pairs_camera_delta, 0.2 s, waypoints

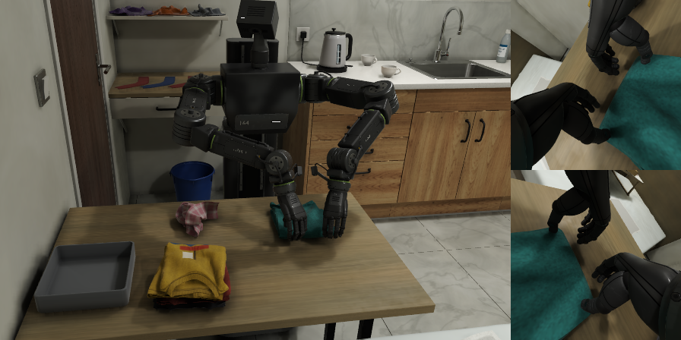R 105 171 1287, -14 82 56, 57 53 -63, 40, tips 13 13 105, 18 66 105, 3 66 105, -11 66 102, -23 68 92. L 211 167 1300, 2 81 59, 27 -57 77, 40, tips 13 -13 105, 18 -66 106, 3 -66 105, -11 -67 102, -23 -68 92. Base. Camera 1489, 2 -91 -42

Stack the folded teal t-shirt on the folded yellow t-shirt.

R: position x=+0 y=+15 z=+7 rotation rx=+0.2 ry=-0.2 rz=+0.1 grip=+1 thumb thumb_x=+0 thumb_y=+0 thumb_z=+0 index index_x=+0 index_y=+0 index_z=+0 middle middle_x=+0 middle_y=+0 middle_z=+0 ring ring_x=+0 ring_y=+0 ring_z=+0 little little_x=+0 little_y=+0 little_z=+0 | L: position x=-1 y=+16 z=+6 rotation rx=+0.2 ry=+0.2 rz=+0.1 grip=-1 thumb thumb_x=+0 thumb_y=-1 thumb_z=+0 index index_x=+0 index_y=+0 index_z=+0 middle middle_x=+0 middle_y=+0 middle_z=+0 ring ring_x=+0 ring_y=+0 ring_z=+0 little little_x=+0 little_y=+0 little_z=+0 | base forward=+0 left=+0 turn_left=+0.0
